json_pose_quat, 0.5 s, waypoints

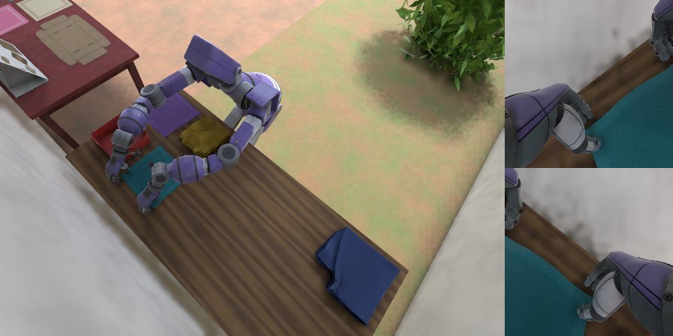R 764 -98 24, 0 0 -100, 100 7 0, 35, tips 15 22 124, 21 72 125, 4 72 125, -13 73 122. L 758 107 24, 0 0 -100, -100 6 0, 35, tips 15 -21 124, 21 -72 125, 4 -72 125, -12 -72 121. Base. Camera 774 669 1196, -37 -26 -89, -67 74 6
{"right": {"position": [0.764, -0.098, 0.024], "rotation": [0.001, 0.682, 0.732, -0.002], "gripper": 0.035, "thumb": [0.015, 0.022, 0.124], "index": [0.021, 0.072, 0.125], "middle": [0.004, 0.072, 0.125], "ring": [-0.013, 0.073, 0.122]}, "left": {"position": [0.758, 0.107, 0.024], "rotation": [0.001, 0.687, -0.727, 0.002], "gripper": 0.035, "thumb": [0.015, -0.021, 0.124], "index": [0.021, -0.072, 0.125], "middle": [0.004, -0.072, 0.125], "ring": [-0.012, -0.072, 0.121]}, "base": [0.000, 0.000, 0.000]}

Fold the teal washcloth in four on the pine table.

{"right": {"position": [0.764, -0.098, 0.017], "thumb": [0.015, 0.022, 0.125], "ring": [-0.013, 0.072, 0.122]}, "left": {"position": [0.758, 0.107, 0.018], "index": [0.021, -0.072, 0.126]}}
